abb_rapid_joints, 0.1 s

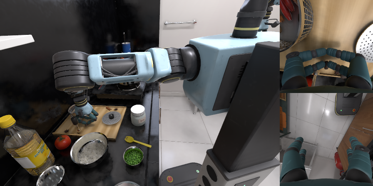R joints 24 126 -10 116 -53 91 105, 332 -401 337, 0 0 -100, 0 100 0, 112, tips 19 -66 131, 19 66 131, -19 66 131, -19 -66 131. L joints 49 104 -85 92 -80 55 -115, 280 599 20, 0 0 -100, -19 -98 0, 0, tips 19 7 108, 19 -7 108, -19 -10 110, -19 10 109. Torso joints 733. Base. Camera -300 404 535, 83 -16 -54, -22 -97 -5
T_ROB_R: MoveAbsJ [24.0,126.0,-9.7,115.9,-52.8,90.9,105.3], vmax, fine, tool0;
T_ROB_R: g_MoveTo 111.7;
T_ROB_R: Set_thumb [18.6,-65.8,131.2];
T_ROB_R: Set_index [18.6,65.7,131.2];
T_ROB_R: Set_middle [-18.6,65.7,131.2];
T_ROB_R: Set_ring [-18.6,-65.7,131.2];
T_ROB_L: MoveAbsJ [49.0,104.2,-84.6,92.2,-80.0,55.4,-115.4], vmax, fine, tool0;
T_ROB_L: g_MoveTo 0.0;
T_ROB_L: Set_thumb [18.6,6.5,108.4];
T_ROB_L: Set_index [18.6,-7.0,108.0];
T_ROB_L: Set_middle [-18.6,-10.1,109.6];
T_ROB_L: Set_ring [-18.6,9.6,109.3];
Set_torso [733.0];
Set_base [0.0,0.0,0.0];

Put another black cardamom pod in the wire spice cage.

T_ROB_L: MoveAbsJ [49.2,104.6,-84.0,92.4,-79.9,56.2,-115.5], vmax, fine, tool0;
T_ROB_L: Set_thumb [18.6,5.5,107.7];
T_ROB_L: Set_index [18.6,-5.1,106.6];
T_ROB_L: Set_middle [-18.6,-5.8,106.8];
T_ROB_L: Set_ring [-18.6,6.4,107.5];
Set_base [0.0,0.1,0.0];
